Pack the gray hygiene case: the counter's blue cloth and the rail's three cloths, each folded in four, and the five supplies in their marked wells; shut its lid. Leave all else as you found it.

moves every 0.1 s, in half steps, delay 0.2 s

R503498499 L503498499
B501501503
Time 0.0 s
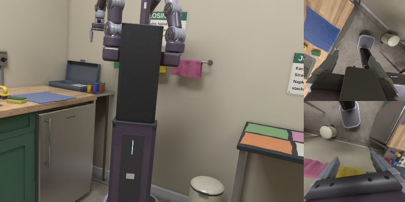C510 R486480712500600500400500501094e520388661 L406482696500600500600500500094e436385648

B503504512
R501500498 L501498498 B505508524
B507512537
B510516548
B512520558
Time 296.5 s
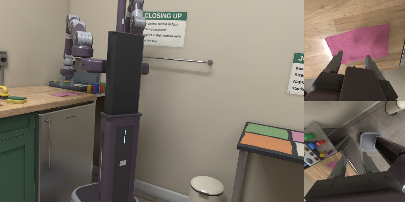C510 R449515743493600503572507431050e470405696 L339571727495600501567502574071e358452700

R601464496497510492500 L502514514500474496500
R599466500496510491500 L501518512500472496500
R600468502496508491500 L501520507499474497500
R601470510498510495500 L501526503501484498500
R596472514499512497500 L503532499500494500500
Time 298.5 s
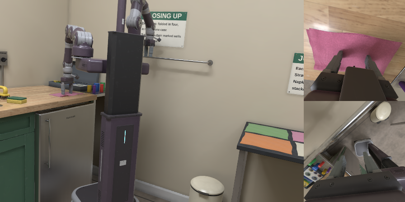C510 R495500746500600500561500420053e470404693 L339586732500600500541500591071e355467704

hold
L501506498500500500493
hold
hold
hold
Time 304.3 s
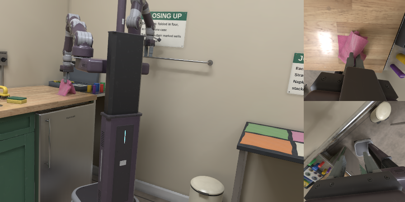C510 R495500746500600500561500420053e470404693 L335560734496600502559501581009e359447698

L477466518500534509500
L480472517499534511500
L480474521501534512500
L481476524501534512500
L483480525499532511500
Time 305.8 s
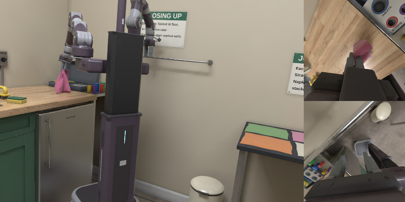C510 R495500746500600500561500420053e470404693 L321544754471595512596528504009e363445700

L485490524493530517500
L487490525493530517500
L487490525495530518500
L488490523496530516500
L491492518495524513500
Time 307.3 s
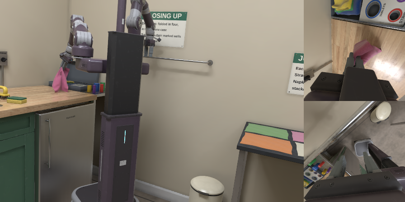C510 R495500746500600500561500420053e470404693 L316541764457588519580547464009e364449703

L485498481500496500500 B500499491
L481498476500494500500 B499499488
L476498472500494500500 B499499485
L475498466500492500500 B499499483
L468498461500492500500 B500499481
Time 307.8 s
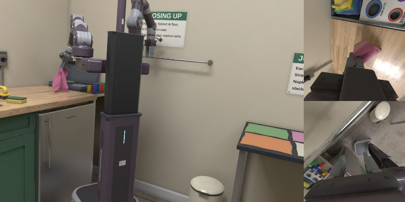C510 R498500744500600500558500418053e472404692 L315541764457588519580547463009e364447703

L466498462500492500500 B499499480
L463498458500492500500 B499499478
L462498456500490500500 B499499477
L463496454499490502500 B499499476
L462498456500490500500 B499499476
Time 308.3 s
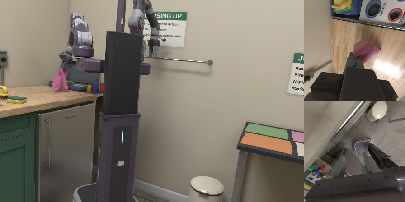C510 R506500740500600500551500414053e476404690 L315541764458588519581547464009e364445705

L460498455500490500500 B499499476
L460498455500490500500 B499499477
L462498456500490500500 B499499477
L466498457500490500500 B500499478
L468498461499490502500 B500499479
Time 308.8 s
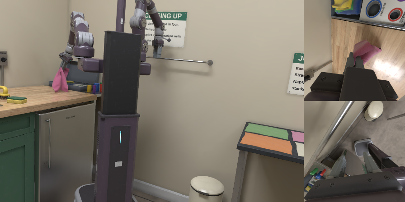C510 R514500734500600500544500410053e480404687 L315541764458588519581547464009e363442707

L471500465499492502500 B499499481
L472500467500494500500 B499499483
L476496472500494500500 B499499485
L481496476 B500499488
L485498481500496500500 B500499490
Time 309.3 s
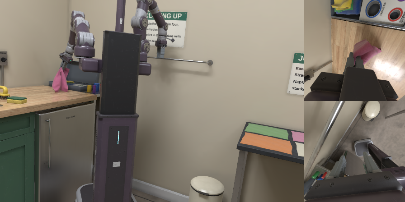C510 R519500729500600500538500407053e482404684 L315541764457588519581547464009e363441709

L489498486 B500500493
L493498492500498500500
L498498495 B500500499
L499498493 B500500498
L498498490 B501500496
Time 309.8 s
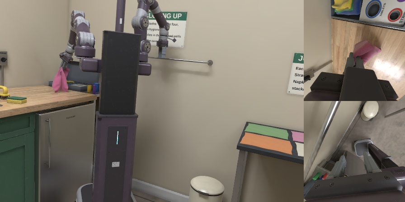C510 R521500727500600500536500407053e483404683 L315540764457588519581547464009e363440710

L494498486500498500500 B502500494
L490498481500496500500 B503500493
L488498476500496500500 B503500491
L486498470500494500500 B503500489
L484498465500494500500 B504500486
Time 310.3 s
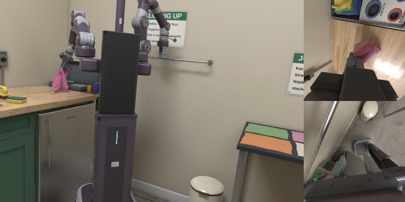C510 R522500726500600500534500406053e483404683 L315540764457588519580547463009e363439711

L482498461500494500500 B505500485
L479498458500494500500 B506500483
L478500455500492500500 B506500482
L478498452500492500500 B506500480
L475498449500492500500 B506500479
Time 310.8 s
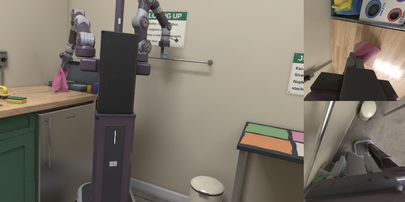C510 R526500724500600500528500404053e484404684 L315540764457588520580547464009e362436714

L472496445500490500500 B507500478
L473498443500490500500 B507500477
L472500441497490501500e482488479 B507500477
L471498440497490501500e482488477 B508501476
L471498438500490500500e481488476 B508501475
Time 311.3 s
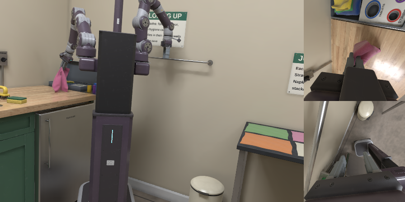C510 R530500721500600500520500402053e485404684 L316540764457588520580547463009e361433718

L471498440500490500500e482488475 B508500475
L469500439500490500500e481490476 B508500475
L471498438500490500500e479490476 B508500475
L471498438500490500500e481490476 B508500475
L471498440499490502500e480492474 B508500475
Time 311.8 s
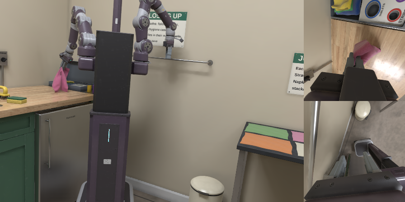C510 R534500717500600500511500401053e487404684 L316541764458588520580547463009e360430723

L472500441497490501500e482494475 B508500476
L473500443498490499500e482494475 B507500477
L474498446500490500500e482492475 B507500478
L476498447500490500500e482494477 B507500479
L476498451500492500500 B506500480
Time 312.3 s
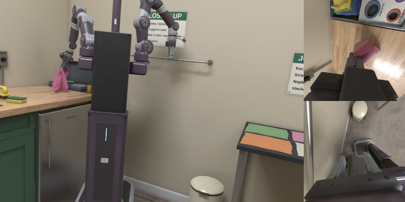C510 R538500712500600500503500400053e488404684 L316541765458588519580547463009e360428727

L478500455500492500500 B506500481
L479500458499492502500 B505500483
L482498461499494502500 B505500485
L484498467500494500500 B504500486
L486498470 B504501487
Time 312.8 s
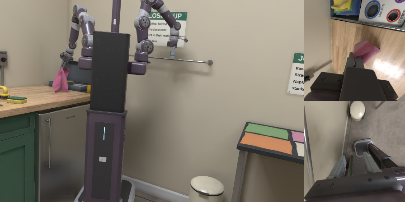C510 R540500709500600500496500400053e489404684 L316541765457588519580547463009e360427730

L488498476500496500500 B503501490
L490500479 B503500492
L492498485500496500500 B502500494
L497498489 B501500496
L499498493
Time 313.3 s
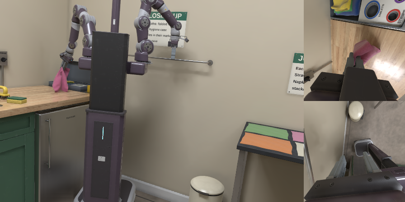C510 R541500707500600500493500400053e489404683 L316540765457588520580547463009e360427731

L496498487 B501500499
L495498484500498500500 B502500497
L492498480 B504500495
L492500476500496500500 B506501493
L492500469500496500500 B507501491
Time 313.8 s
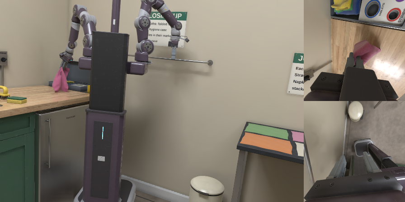C510 R542500706500600500492500400053e489404684 L315540764457588520580547463009e360427731

L490500463498494499500 B509501489
L486498457498494499500 B510502487
L486498450499494502500e491496475 B511502485
L483500446499494502500e489494474 B512502484
L483500442500492500500 B514502483
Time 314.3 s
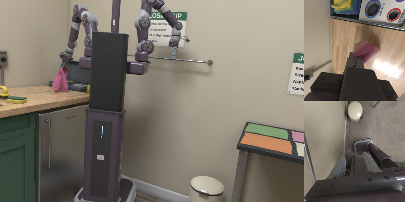C510 R543500707500600500487500401053e489404687 L315540764457588519580547464009e361426733

L483500442500492500500 B514502482
L483500442500492500500 B514502482
L482498439500492500500 B514502482
L482498439500492500500 B514502482
L481500441497492501500 B514502483
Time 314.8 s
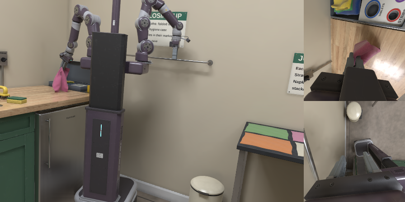C510 R545500708500600500481500402053e489404691 L315540764457588520581547464009e362426736

L482500443497494501500 B513502483
Re500498500 L484500449500494500500e502504465 B512502484
Re500496500 L486498454500494500500e519512460 B511502486
Re502496501 L489498456500494500500e527516460 B510501488
Re502496501 L491498461500494500500e526518466 B509501489
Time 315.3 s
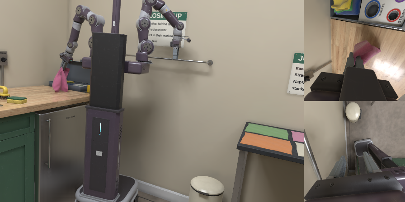C510 R546500708500600500475500403053e490404695 L315540764457588520580547463009e366427738

Re504498502 L493498469e520514474 B507501491
Re501498503 L494500477e514512482 B505501493
Re500504500 L494500486500498500500e508508489 B503501496
L496500491500498500500e504502497
hold
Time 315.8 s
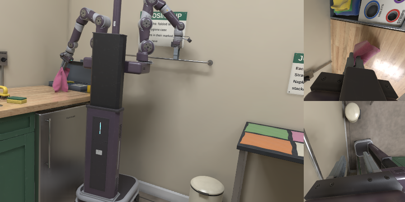C510 R547500709500600500472500404053e491404697 L316540764457588520580547463009e373431737

hold
hold
hold
hold
hold
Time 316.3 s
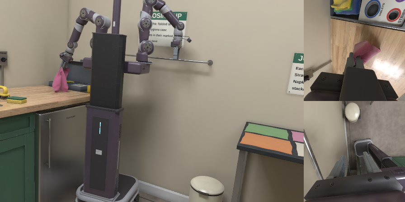C510 R547500708500600500472500404053e491404697 L315540764457588519581547464009e373431737

hold
L495498513501500503500
L489494530
L482494552502500505500
L477492567503500506500e482502538
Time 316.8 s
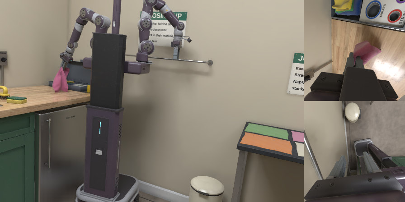C510 R547500708500600500472500404053e491404697 L314540767456588519580548464009e370430739

L474492572504500509500
L474492572504502509500
L472492571504502509500
L470492570506500510500
L468494569506500510500
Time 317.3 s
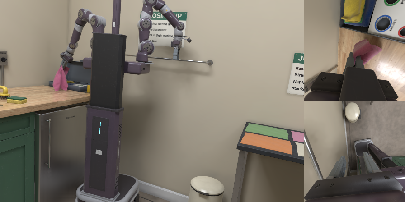C510 R547500709500600500472500404053e491404697 L307539784451584522577554465009e365431750

L468494569504502509500
L467494568504502509500
L467494568504500509500
L467496568505500507500
L467496568504500509500
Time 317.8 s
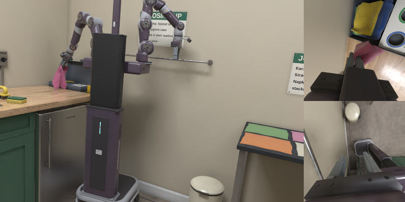C510 R547500709500600500472500404053e491404697 L299538802444579524572561467009e360435761

L465496567506502510500
L464496569505502507500
L464498569505500507500
L465500572505500507500
L463502571504500509500
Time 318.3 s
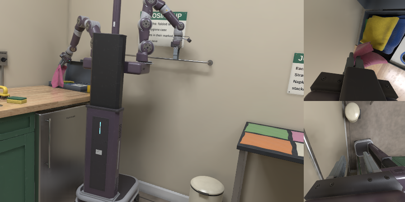C510 R547500709500600500472500404053e491404697 L290538820440575527568566469008e356443771

L460502567
L457504561503502506500
L454506555505502507500
L450512548504500509500
L449516541503500506500
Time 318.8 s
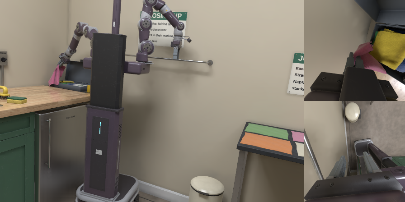C510 R547500709500600500472500404053e491404697 L279541836436571529565570470008e351455779

L455518531503500506500
L465514520
L480506508
hold
hold
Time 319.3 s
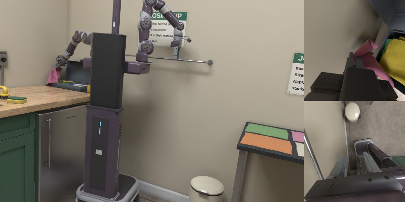C510 R547500709500600500472500404053e491404697 L269545844433568530562573472008e348470782

hold
hold
hold
hold
hold
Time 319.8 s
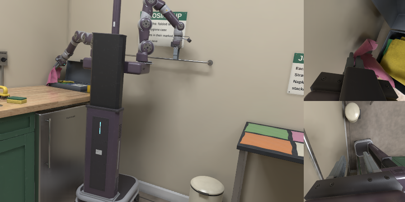C510 R547500709500600500472500404053e491404697 L269545843433568530562573472008e348470782

hold
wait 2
L506482497
L511466492501500498500
L519446485499500497500
L524436476497500496500
